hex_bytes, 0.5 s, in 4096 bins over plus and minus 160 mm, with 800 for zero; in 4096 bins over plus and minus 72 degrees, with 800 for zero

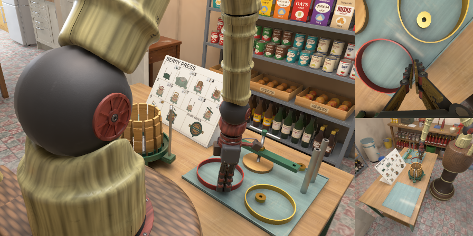R 178 641 718, 0 100 0, -3 0 -100, 2. Base. Camera 678, 2 48 88, 100 -4 0

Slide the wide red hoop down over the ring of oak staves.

7A973E5A9800800800FFC800800800
